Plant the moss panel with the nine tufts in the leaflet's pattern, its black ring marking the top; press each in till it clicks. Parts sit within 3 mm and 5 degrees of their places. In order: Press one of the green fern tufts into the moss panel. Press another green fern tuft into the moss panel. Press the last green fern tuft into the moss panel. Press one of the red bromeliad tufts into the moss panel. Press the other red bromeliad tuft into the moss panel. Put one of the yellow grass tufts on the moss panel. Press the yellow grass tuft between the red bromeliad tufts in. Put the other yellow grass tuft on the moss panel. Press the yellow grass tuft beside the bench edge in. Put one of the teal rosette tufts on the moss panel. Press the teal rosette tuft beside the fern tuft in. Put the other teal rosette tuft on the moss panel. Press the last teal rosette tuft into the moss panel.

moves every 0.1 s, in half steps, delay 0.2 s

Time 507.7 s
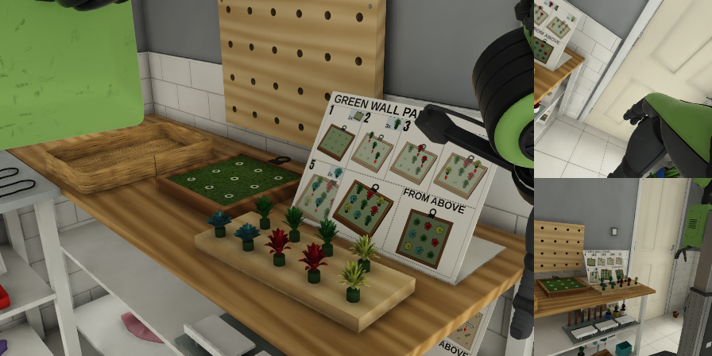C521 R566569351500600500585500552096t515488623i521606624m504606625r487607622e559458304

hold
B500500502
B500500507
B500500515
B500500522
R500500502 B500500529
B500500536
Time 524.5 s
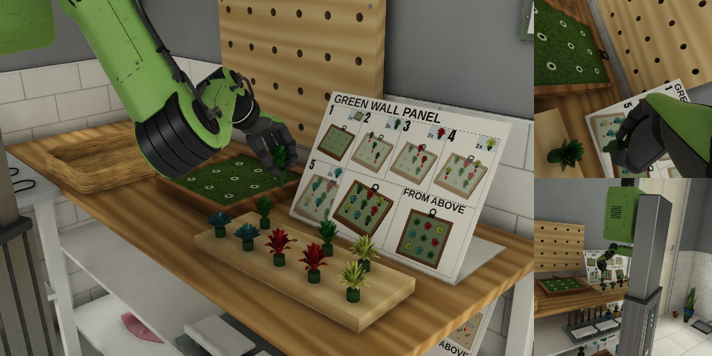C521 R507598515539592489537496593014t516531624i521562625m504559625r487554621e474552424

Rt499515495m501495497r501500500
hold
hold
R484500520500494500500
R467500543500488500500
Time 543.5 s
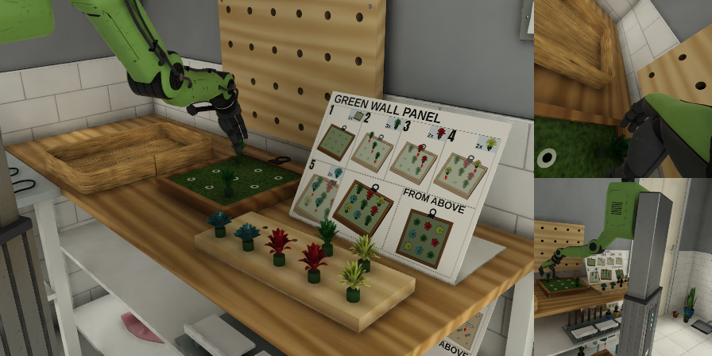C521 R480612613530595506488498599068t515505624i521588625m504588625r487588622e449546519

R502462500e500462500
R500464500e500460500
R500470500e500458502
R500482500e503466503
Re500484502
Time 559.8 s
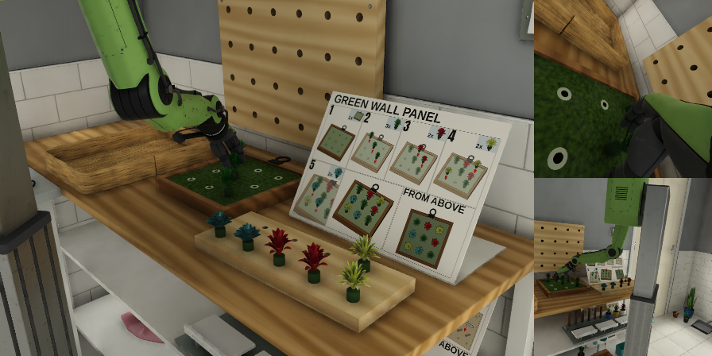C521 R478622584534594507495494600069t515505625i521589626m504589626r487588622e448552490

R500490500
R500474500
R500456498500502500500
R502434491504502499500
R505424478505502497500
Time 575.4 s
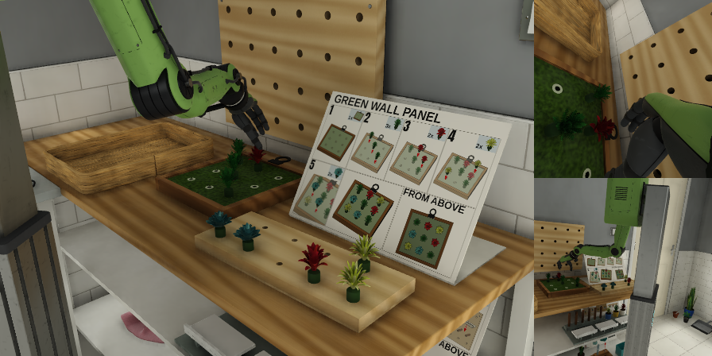C521 R496603579546588510496491600070t514505625i521589625m504589625r488589622e460550477

R522502394507494494500
R522502394507488494500
R522502394507484494500
R522502394505478497500
R522502394504472499500
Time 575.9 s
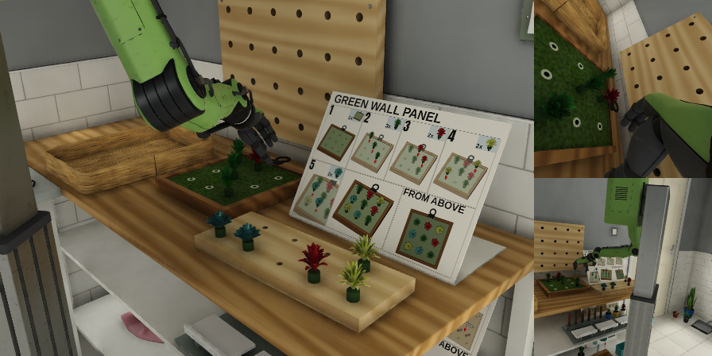C521 R501603551549585519489485598070t514505625i521589625m504589625r488589622e471540447

R521500396500468500500
R521500400496466501500
R521500407494466501500
R521498407492466502500
R521498407490464502500
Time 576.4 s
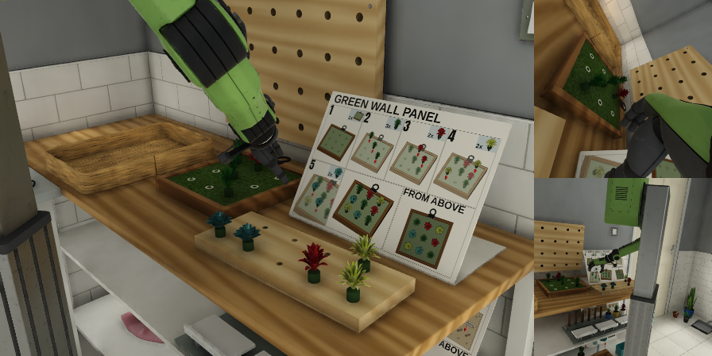C521 R507604523542585533462484591070t514505625i521589625m504589625r488589622e489517431

R520498405490466500500
R522498402490468500500
R523498398490472502500
R523498398490476502500
R521498398490482500500
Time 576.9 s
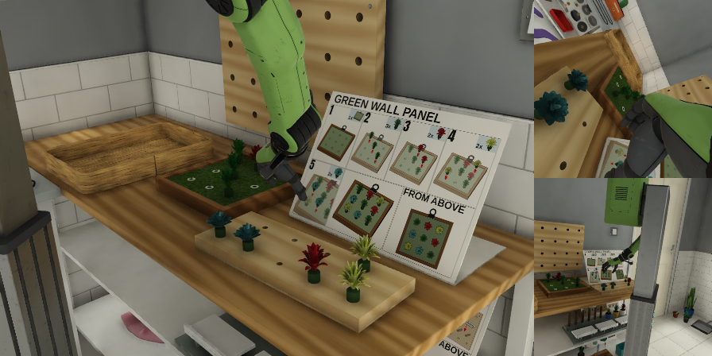C521 R512603498530588537435490575070t514505625i521589625m504589625r488589622e499499429

R521498398492486500500
R521500398492492500500
R520502403494500499500
R514510423496510499500
R508518447498518500500
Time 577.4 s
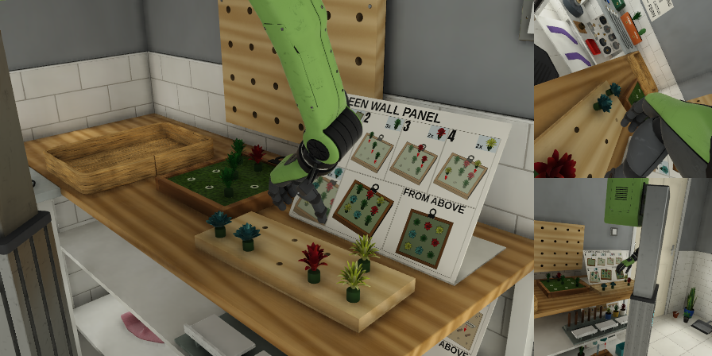C521 R517603470524591534425495566070t514505625i521589625m504589625r488589622e499494426

R504520472500518500500
R502518489500514498500
R501510498498508499500
R500504500
hold
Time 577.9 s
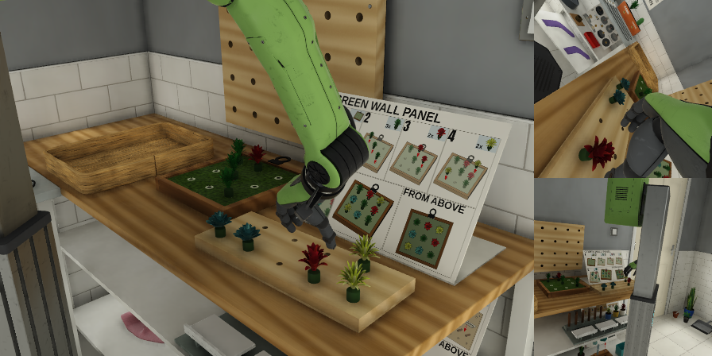C521 R519608459528591529435496575070t514505625i521589625m504589625r488589622e494499422

hold
hold
hold
R500514502500512500500t501503499i500493500m500495500r500495500
R500530502500524500500
R499544502502532500500t500504500i500494500m500495500r500495500
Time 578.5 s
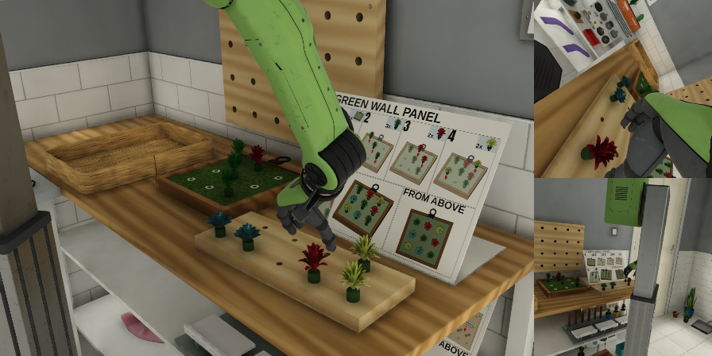C521 R519609459529592528437496578068t515505625i521588625m504588625r488588622e493500422

R499554502502536500500t500506500i500494500m500495500r500495500
R499554504500534500500t500506500i500495500m500495500r500495500
R499548504498530500500t500505500i500495500m500495500r500495500
R501538504498522500500t500504500i500495500m500495500r500495500
R500526502500514500500t500504500i500496500m500495500r500495500
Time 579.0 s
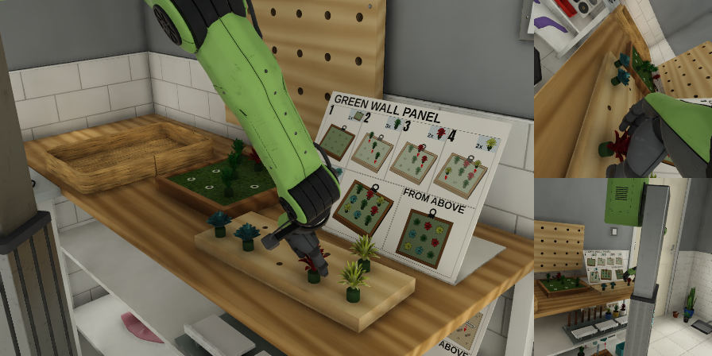C521 R519622460536592518463496593051t515513624i521578625m504580625r488580622e483513421

R500514500t500504500i500496500m500495500r500495500
R500504500500502500500t500504500i500496500m500495500r500495500
Rt500504500i500496500m500495500r500495500
Rt500504500i500496500m500495500r500495500
Rt500504500i500496500m500495500r500495500
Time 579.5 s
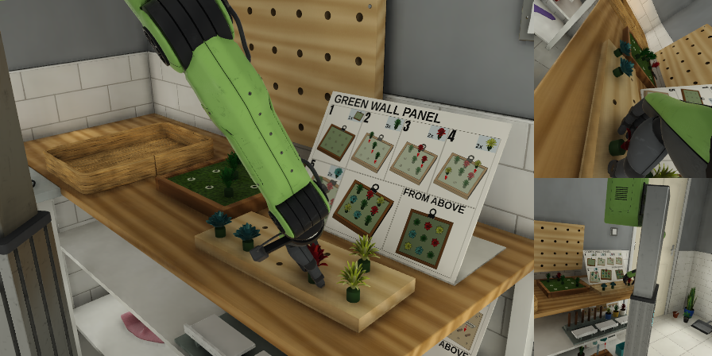C521 R520626460537592516470496595038t515519624i521571625m504572625r488572622e481517422

Rt500504500i500496500m500495500r500495500
Rt500504500i500496500m500495500r500495500
Rt500504500i500496500m500495500r500495500
Rt500504500i500496500m500495500r500495500
Rt500504500i500496500m500495500r500495500
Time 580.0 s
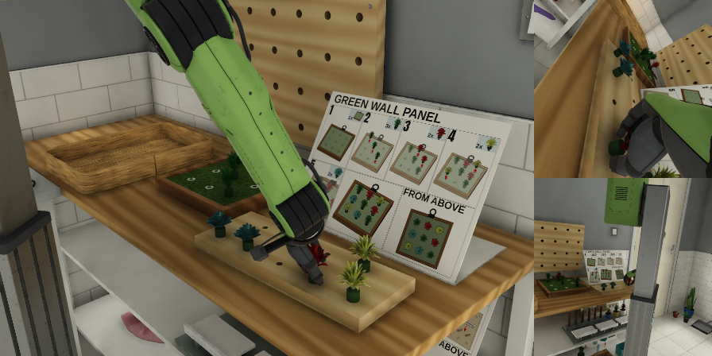C521 R520626460537592516470496595025t515525624i521565625m504564625r488564622e481517422

Rt500499500i500496500m501500500r500495500
Ri500496500m500501499r500495500
Ri500496500r500494500
Rt500506499i500499499m500497499r500498500
Rt500511498i500498499m500496500
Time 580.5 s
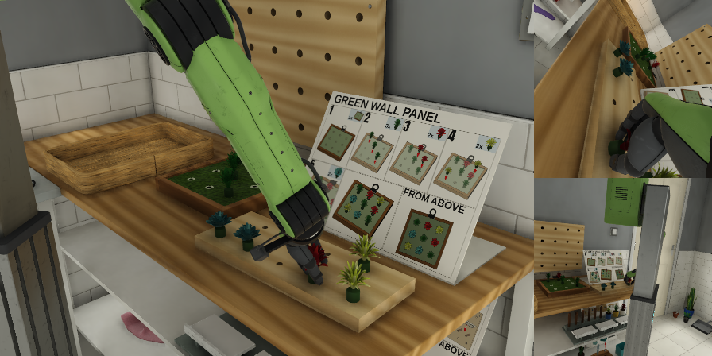C521 R520625460537592516470496595022t515524624i521560626m504563625r488556622e481517422

Rt500514497i499496498m500495499
Ri499494498r500498499
Ri499493498m500495499r500496498
R500498500500498500500m500495499
R500484500500492500500i500493498
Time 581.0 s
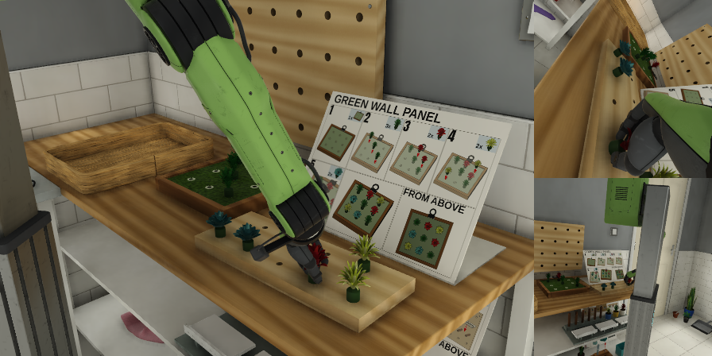C521 R520626460537592516470496595017t516529624i521560625m504560625r487556622e481517422

R500468498500482500500r501498500
R500452498500472500500
R500444498500466500500
R502442500498464500500
R502444500498464500500t500512497i500493498
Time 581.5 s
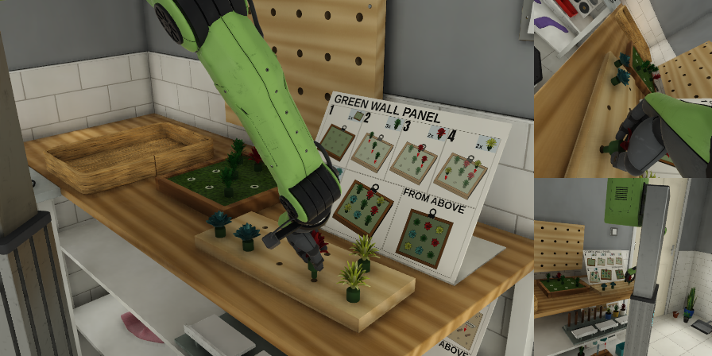C521 R520616460533592522452496588016t516529624i521560625m504560625r487556622e487508421

R499446506500464502500t500513497m501496498
R497450513503464503500
R493452530505466505500i499492497
R487456550508468506500t500514496
R481472574505476503500i499491497
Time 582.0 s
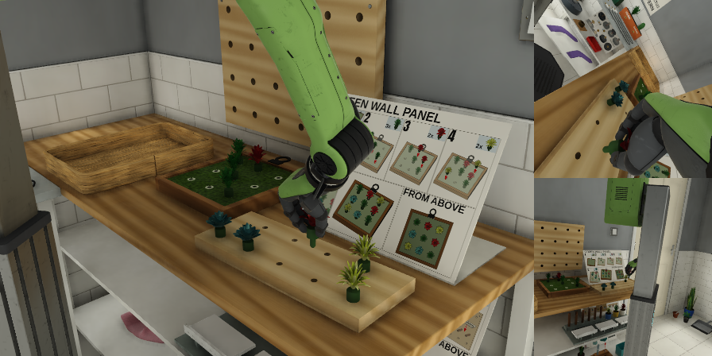C521 R519602463522592533426494567016t516529624i521560625m505559625r488556622e499494426

R475486594502486500500t500515496m500496498
R469494604501498498500
R467498604501508498500
R467500604501518496500r500497498
R468500600501526496500
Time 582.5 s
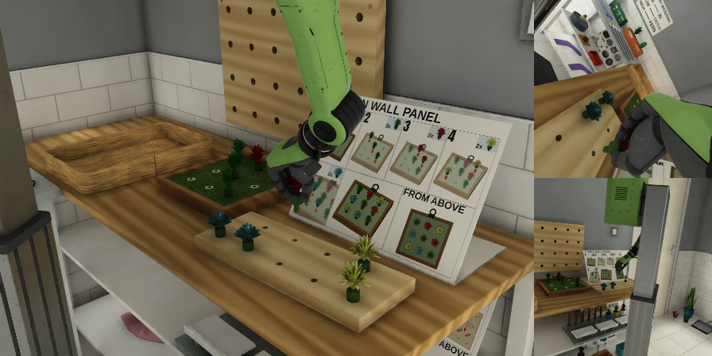C521 R512598488519591537420492559016t516529624i521560625m505559625r488556622e506490434

R472500589503532495500
R475500576503536495500
R478500563501538496500
R480500554501538496500
R483500551503536497500
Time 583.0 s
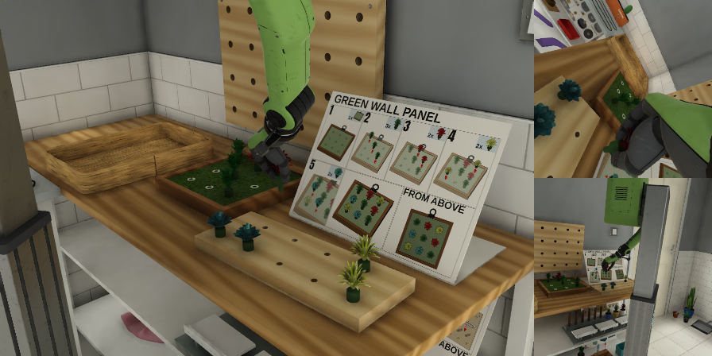C521 R506598511533590530441495581016t516529624i521560625m505559625r487555621e502499433

R483500551506536499500
R484502553506536499500
R483502558504536499500
R481500566504538501500
R479498577502536501500
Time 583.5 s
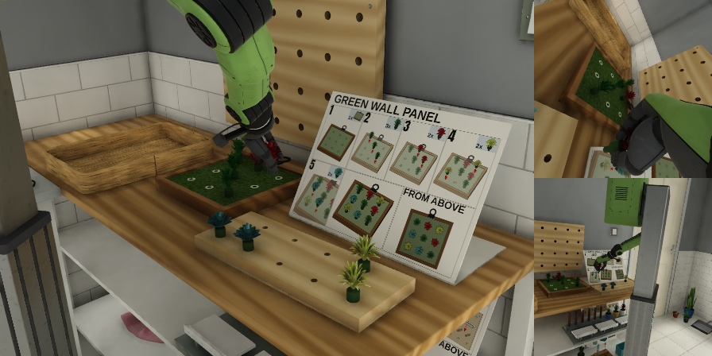C521 R502599524543588520472492596016t516529624i521560625m505559625r487555621e489517431

R477500592502532501500
R474500605501528504500
R472498607499522506500
R474500605498514507500
R476518598498506507500
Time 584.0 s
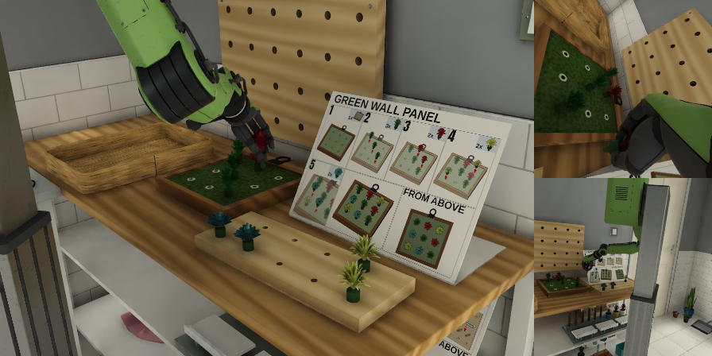C521 R496598549544590508500491600016t516529624i521560625m505559625r487555621e468543449

R480536589498502507500
R486554561497498505500
R491564533t499514496m500495498r501498500
R496558509499496502500
R498542500
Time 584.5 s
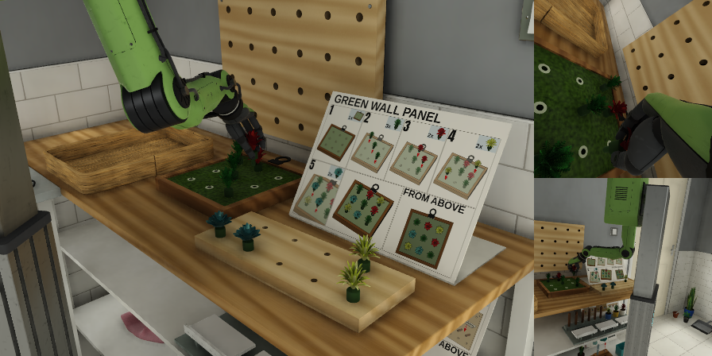C521 R491610569539592504503494600016t516529624i521560625m504559625r487555621e457551472

R500524498
hold
hold
hold
R500506498500498498500
R500514498497496497500
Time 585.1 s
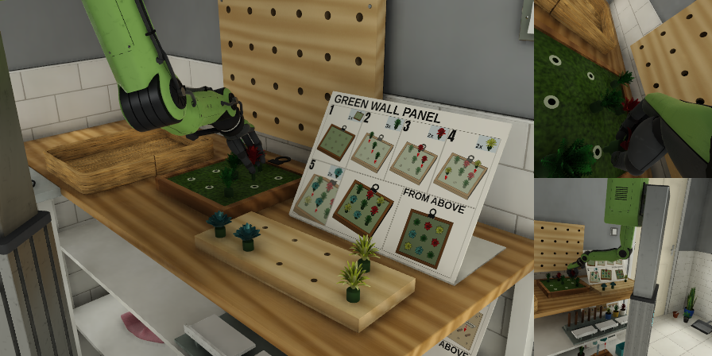C521 R491616569539592505502494600016t515529624i521560625m504559625r487556622e456551474

R498516500
R499516502500498500500
R500520500
R500522498500498500500
Rr501496498
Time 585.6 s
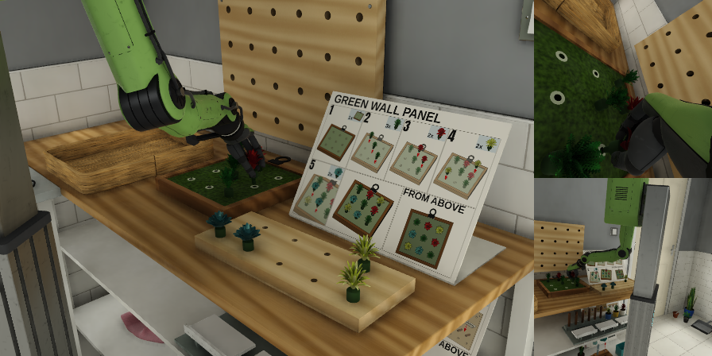C521 R491619569540592505499495600016t515529624i521560625m504559625r487556622e455551476

R500506498
hold
Rr500498499
Rt500517495i500489496m500494498
R498506500t502526490i500484493m500491496r501496499
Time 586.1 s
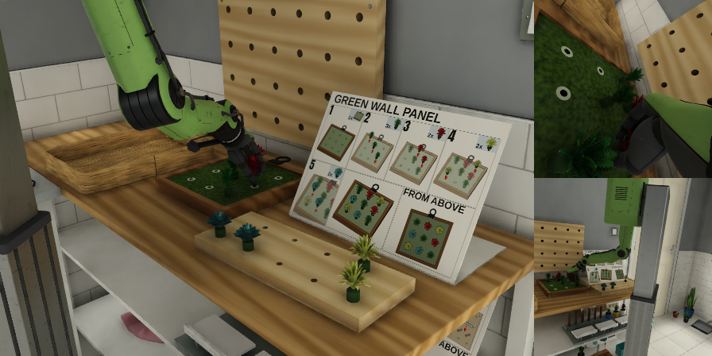C521 R491622569540591505499495600016t515529624i521560625m504559625r488556621e455552477

R500516500t502527490i499483493
R499524496t502528490i499483493m500490496
R499526494r500495498
R499528488
R500536484498498500500
R501536485t504529489i498485494m501491497r501496499
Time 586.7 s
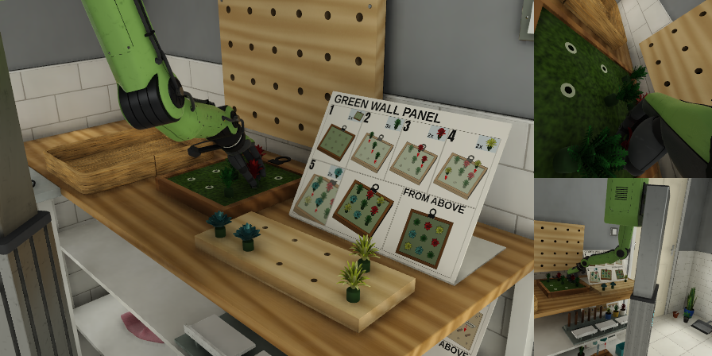C521 R491625569540591506498494600014t514530624i522558624m504559624r487556621e455551478

R501532485
R502520491
R501506496
R500496500496502501500
R499490502
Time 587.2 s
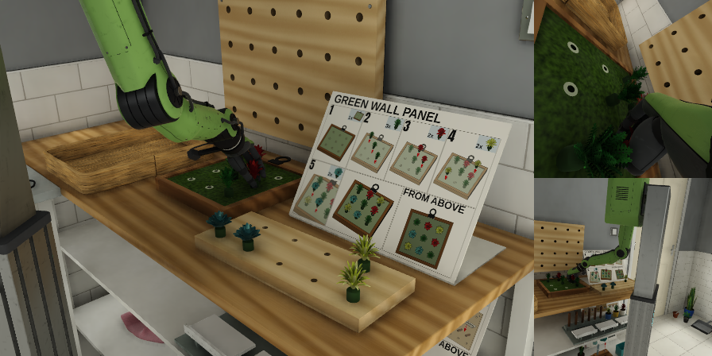C521 R491625569541591506498494600013t514531623i522559625m504559625r487557622e455552478

R499488502500500500500
hold
hold
hold
Rt501515495i499492497m500495498r501497499
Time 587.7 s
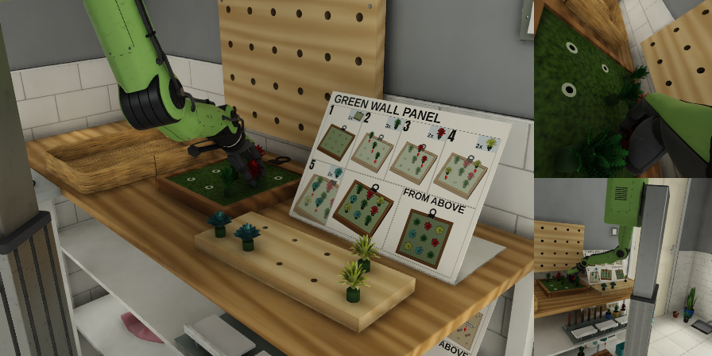C521 R491625569540592504498496600014t515531624i522559625m504559625r487557622e455552478

R501488504t499500500i500499500m500499500r500499500
R500486502t500499500i500502500m500502500r500502500
Rt500498500i500503500m500503500r500503500
Rt500498500i500504500m500504500r500504500
R502492501t499494499i500508500m500509499r500508499
Rt499484500i499516501m500516499r499523499
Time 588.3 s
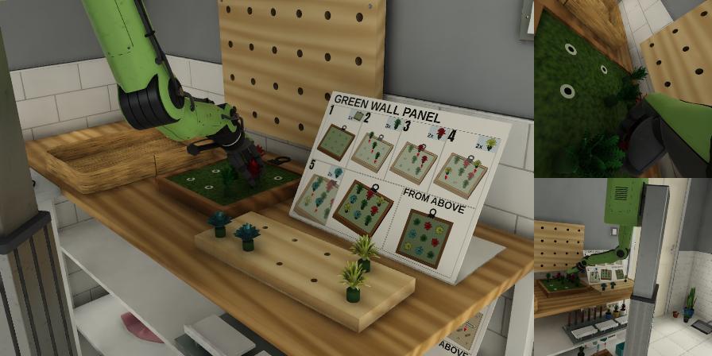C521 R491624569540592505498496600022t516527624i522563625m504564626r487561623e455552478

R500496500t499474499i499522500m500522498r501526499
R500498498t500476500i499521500m500521500r501519500
R500498498t500489500m500513500r501512500
R500496500t500499501
R500496500i500502500m500501500
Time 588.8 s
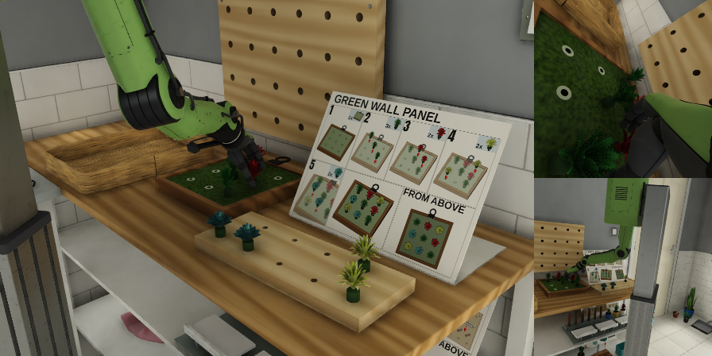C521 R491622569540591505498495600076t515499624i521589626m504590625r487589622e455552477

R500494500t500502500
R500490500
R500472500500502500500
R500454498
R504432489504502499500
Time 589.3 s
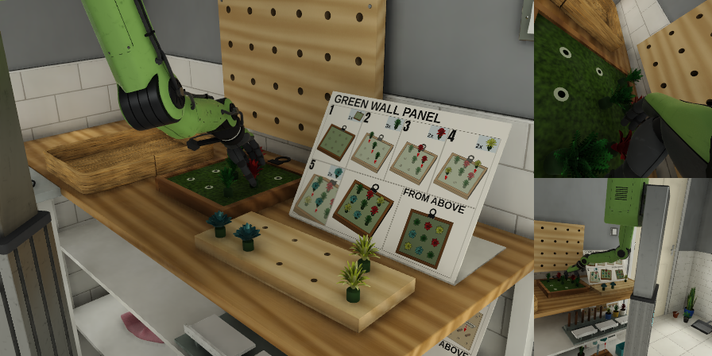C521 R491619569540591505499495600074t515502624i521591626m504592625r487592622e455551476

R511420477508504498500
R527438448507504496500
R541468420507504496500
R551490404507500496500
R552498401508496498500
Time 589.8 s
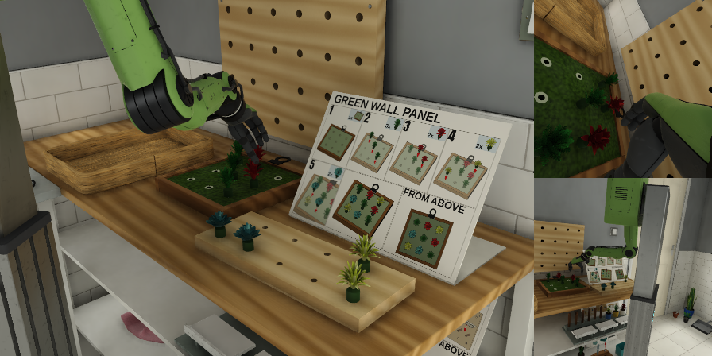C521 R495604561542590508502491600074t515502624i521591626m504592625r487592622e461549465

R552502401508488498500
R551502404506482501500
R551502402505476503500
R553500403501470506500
R553500403498468507500
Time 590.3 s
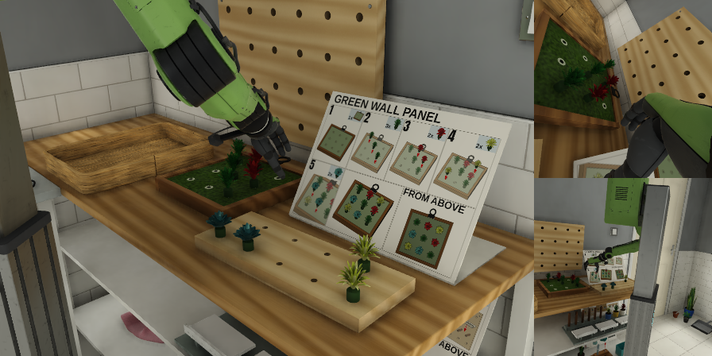C521 R510603532541589520489483598074t515502624i521591626m504592625r487592622e484526437

R553500403496468507500
R553500403494472508500
R551498404494476508500
R551498404494484508500
R551498405493490506500
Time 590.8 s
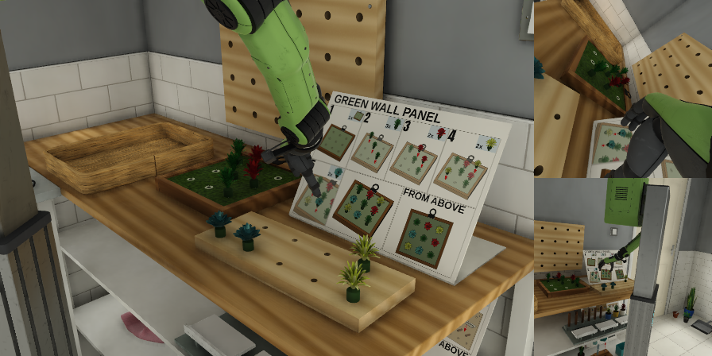C521 R523603506528592526464485592074t515502624i521591626m504592625r487592622e499505433

R551500405493496504500
R550500406493502504500
R550500406493508504500
R548502408494514501500
R538510425496520501500
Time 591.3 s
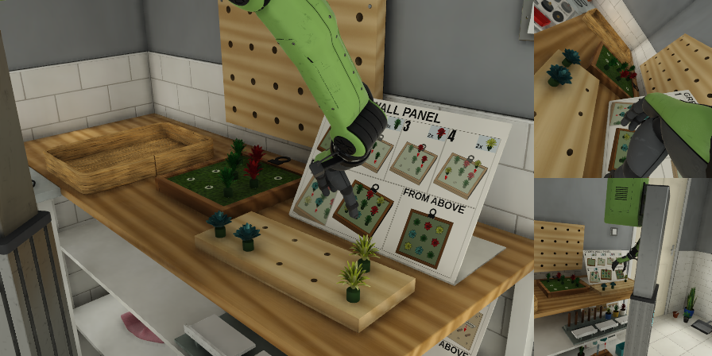C521 R537603480522595521463489592074t515502624i521591626m504592625r487592622e501501432

R527518448498522500500
R516520472500520498500
R507518488500516498500
R501512496
hold
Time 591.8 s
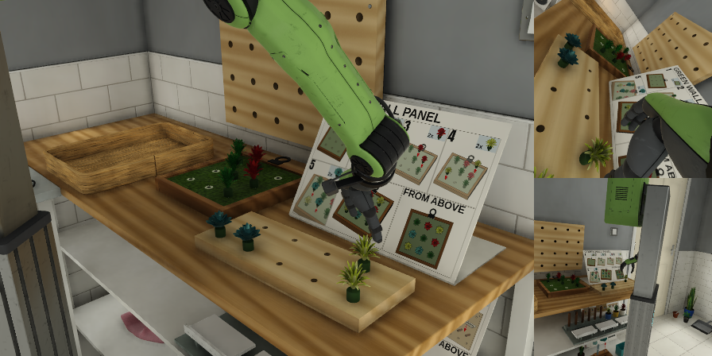C521 R544607467525596516479490597074t515502624i521591626m504592625r487592622e497506431

hold
hold
R497516505500510500500t500506500i500495500m500495500r500496500
R498532507500520500500
R497546505500528500500m500495500r500496500
R499552502500532500500t500505500i500495500m500495500r500496500
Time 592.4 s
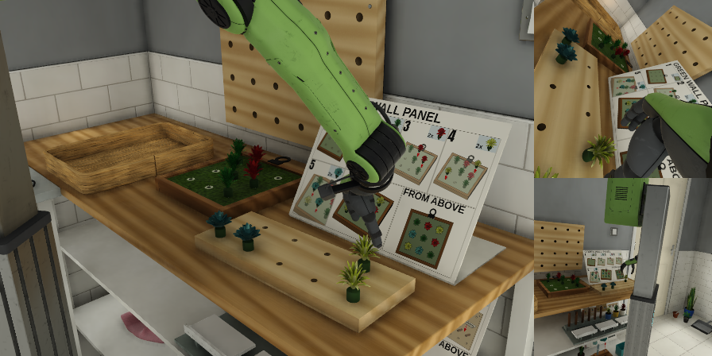C521 R543610467526596514485490598069t515505624i521589626m504589625r487590622e494510431

R499550502500530500500t500505500m500495500r500495500
R499544502500526500500i500495500m500495500
R500534502500520500500t500504500i500495500m500495500r500495500
R500522500500514500500t500504500i500495500m500495500r500495500
R500512500t500504500i500495500m500495500r500495500
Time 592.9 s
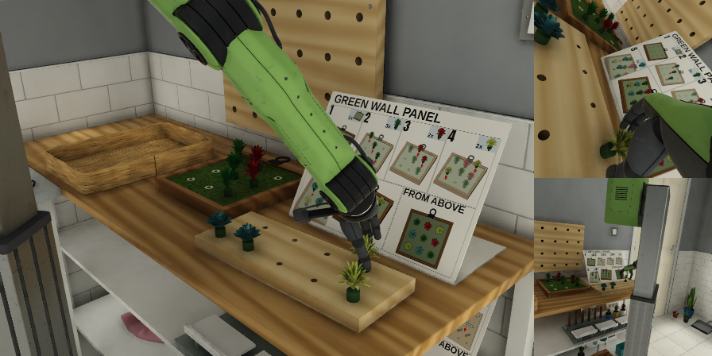C521 R543623467529596507511490599055t515512624i521582626m504581625r487584622e487521434

Rt500504500i500495500m500495500r500495500
Rt500504500i500495500m500495500r500495500
Rt500504500i500494500m500495500r500494500
Rt500504500i500494500m500495500r500494500
Rt500504500i500494500m500495500r500494500
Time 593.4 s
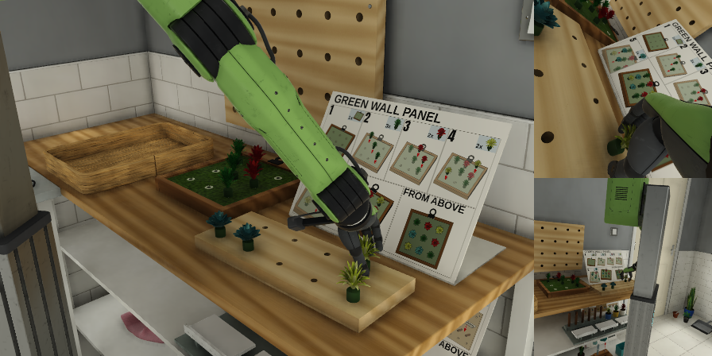C521 R543625467529596506515490598041t515518624i521574626m504573625r487576622e487522435

Rt500504500i500494500m500495500r500494500
Rt500504500i500499500m500495500r500494500
Rt500499500m500495500r500494500
Rm500495500r500494500
Rm500495500r500494500
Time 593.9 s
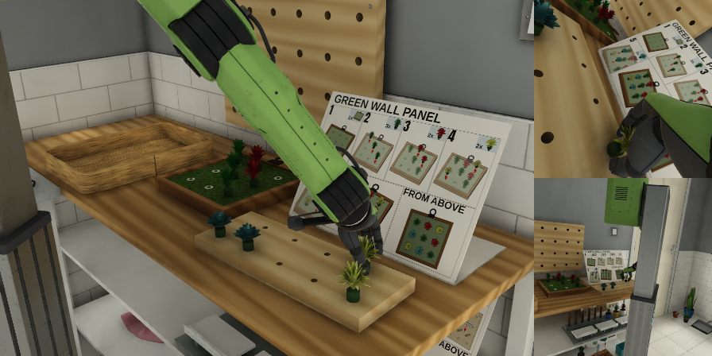C521 R543625467529596506515490598031t515522624i521569626m504566625r487566622e487522435

Rm500495500r500494500
Rt500502500i500498500m499500500
Rt501509499i500495499m500500499r500500499
Rt501514497i499493498m500498498
Rt501517496i499491497m501496498
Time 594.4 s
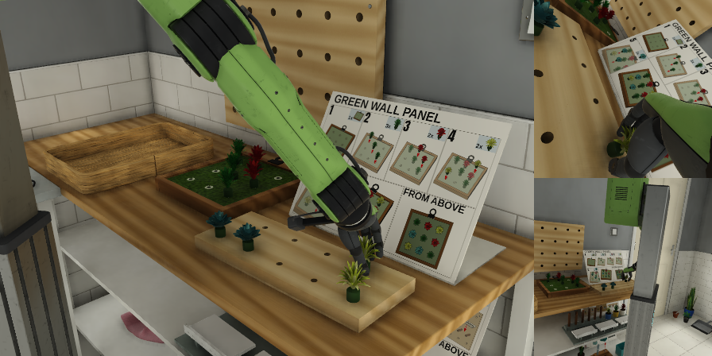C521 R543625467529596506515490598030t515520624i521568626m504561626r487558622e487522435

Rt501514497m500495499
Ri500491498m500494498
R500496500498498500500i500491498r500499500
R500482500498490500500t501512498
R500466498500482500500
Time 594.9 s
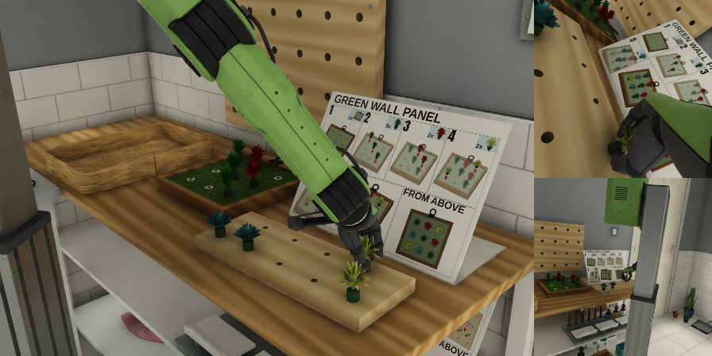C521 R543625467529596506515490598023t515526623i521566625m504561625r487559621e487522434

R501450498500472500500t501513497
R500442498500466500500
R499438502500462500500
R498438507499462502500
R495442514499462502500
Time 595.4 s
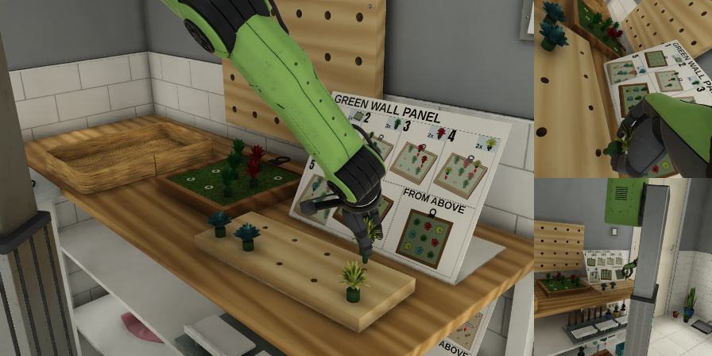C521 R543614467527596512492490599022t515526623i521566625m504560624r487558621e494510431

R490448525500464502500
R481456550503466503500
R470466573505470503500
R462482589504482501500
R458494599504494499500t500512498i499490498
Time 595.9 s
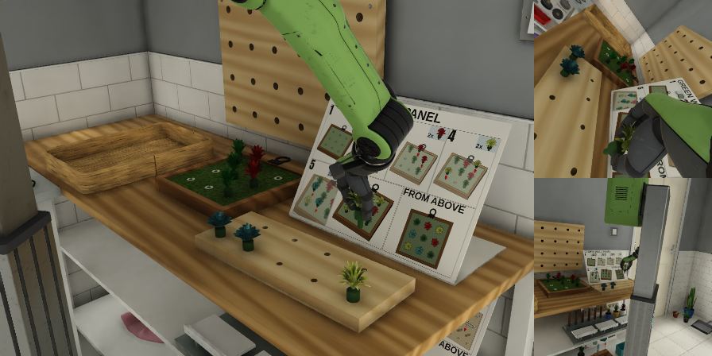C521 R540600476520596520460489591022t515526623i521566625m504560624r487558621e503497434

R456498601505502497500
R456498601505510497500
R454500601505520495500
R456500599505528495500
R460498590505532495500
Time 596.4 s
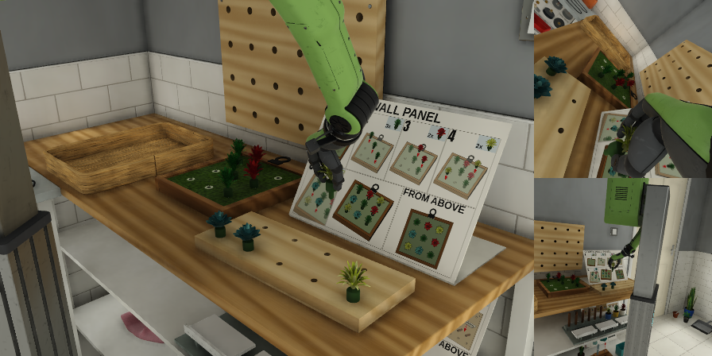C521 R529598503522595524459487590023t514526623i521566625m504560624r487558621e505498437

R463500579505536497500
R467500570505538497500
R473500566503536497500
R476500565503536497500
R475502570501538498500
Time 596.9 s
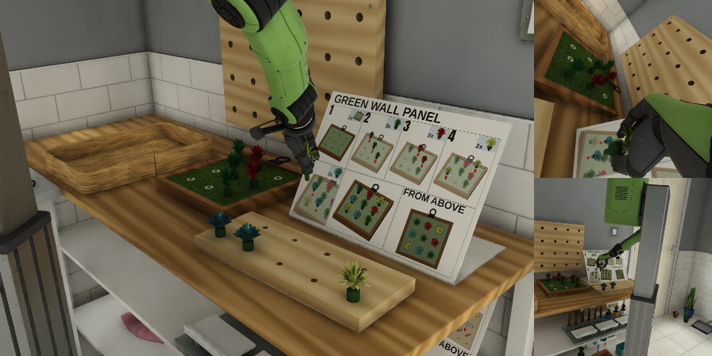C521 R520598523532593519486484598023t514526623i521566625m504560624r487558621e498509436

R474502580498538500500
R473500593497536503500
R474498605495528505500
R477498610495520505500
R481498609496512507500
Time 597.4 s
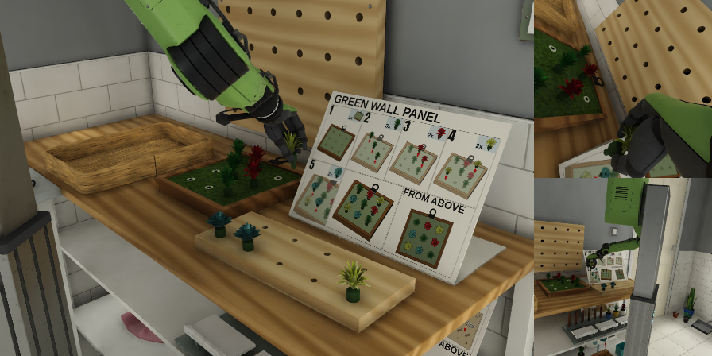C521 R513598546536593506523485596023t514526623i521566625m504560624r487558621e478538453

R483500609496506507500
R484516605498500507500
R485534594498496507500
R489554564499494504500
R494564534499494502500
